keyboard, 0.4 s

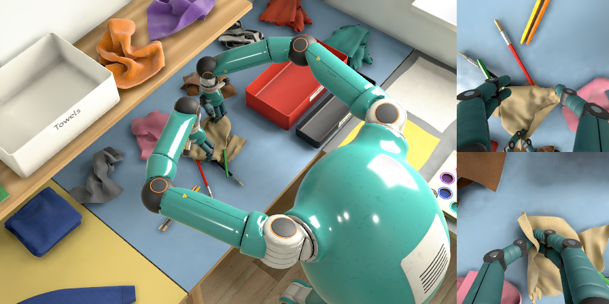R -111 1583 1250, 1 100 -3, 75 -3 -66, 0, tips 0 -5 143, 12 6 145, -12 6 145. L -167 1533 1058, -1 100 1, -98 -1 18, 71, tips 0 45 145, 12 -44 147, -12 -43 147. Base. Camera 1614, -3 82 57, 100 4 0

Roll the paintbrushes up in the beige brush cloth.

L> d15 r1 s22 q13 z19 thumb 0 8 0 index 0 -8 0 middle 0 -9 0
